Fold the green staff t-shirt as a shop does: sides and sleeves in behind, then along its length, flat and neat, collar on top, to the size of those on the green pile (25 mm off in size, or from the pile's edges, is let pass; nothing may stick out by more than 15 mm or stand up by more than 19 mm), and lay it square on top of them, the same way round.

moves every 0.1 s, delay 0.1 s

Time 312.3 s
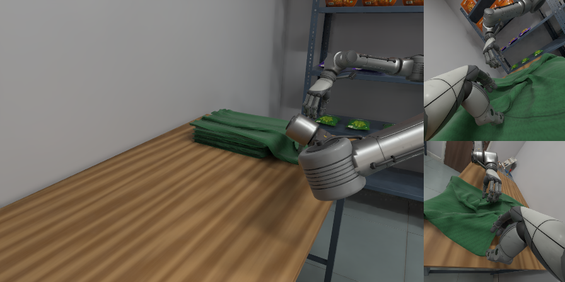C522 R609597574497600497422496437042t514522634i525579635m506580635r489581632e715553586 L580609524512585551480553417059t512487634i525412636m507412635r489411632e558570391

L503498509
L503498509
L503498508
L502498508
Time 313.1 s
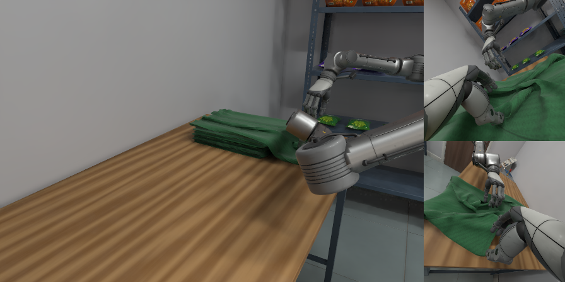C522 R609597574497600497422496437042t514522634i525579635m506580635r489581632e715553586 L582608532512585551480553417059t512487634i525412636m507412635r489411632e558572399

L502496507
L502497506
L502498505
L501498503
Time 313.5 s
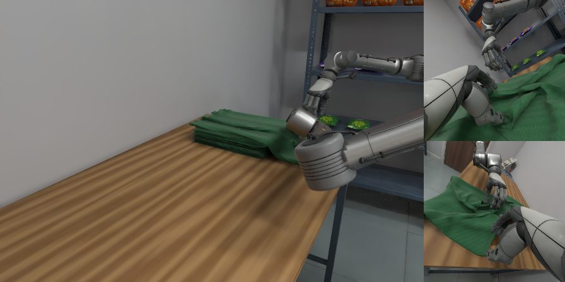C522 R609597574497600497422496437042t514522634i525579635m506580635r489581632e715553586 L583607536512585551480553417059t512487634i525412636m507412635r489411632e559572402

hold
hold
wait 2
L501499500
L501499502
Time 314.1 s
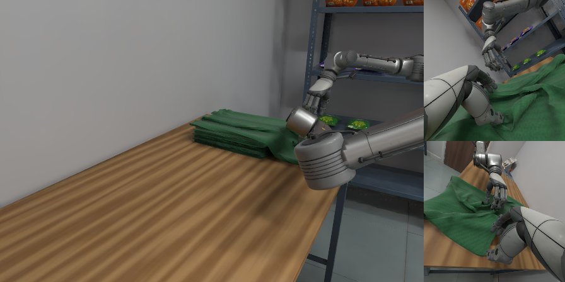C522 R609597574497600497422496437042t514522634i525579635m506580635r489581632e715553586 L583607537512585551480553417059t512487634i525412636m507412635r489411632e559572403

L501499504
L502499505
L502499506
L501499507
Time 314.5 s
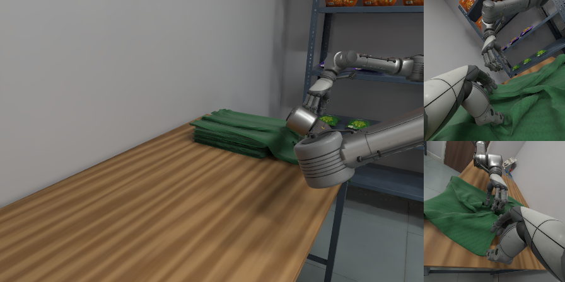C522 R609597574497600497422496438042t514522634i525579635m506580635r489581632e715553586 L584607539512585551480553417059t512487634i525412636m507412635r489411632e559572405

L501499508
L502499508
L501500507
L501499507
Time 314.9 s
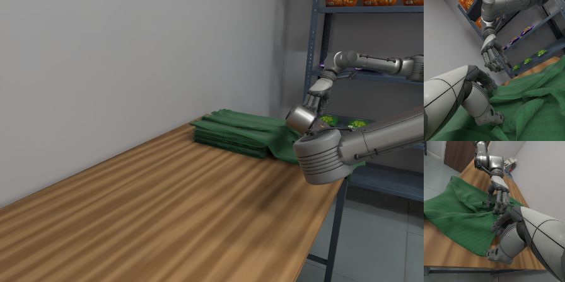C522 R609597574497600497422496437042t514522634i525579635m506580635r489581632e715553586 L584607543512585551480553417059t512487634i525412636m507412635r489411632e559572409

L502499508
L502499508
L501499508
L501498507
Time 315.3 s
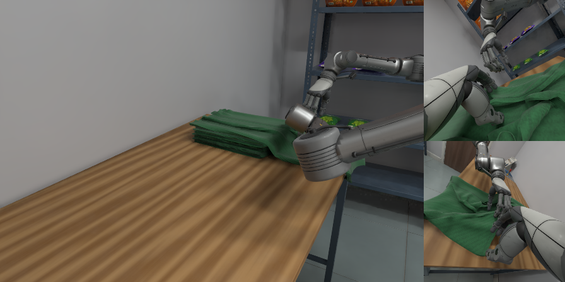C522 R609597574497600497422496437042t514522634i525579635m506580635r489581632e715553586 L584607546512585551480553417059t512487634i525412636m507412635r489411632e560572413

L501498507
L501498506
L501499504
L500499502
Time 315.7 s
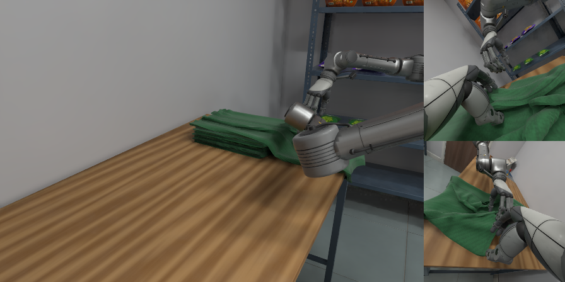C522 R609597574497600497422496437042t514522634i525579635m506580635r489581632e715553586 L584607550512585551480553417059t512487634i525412636m507412635r489411632e561572416

hold
hold
L501499499
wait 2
L501496498
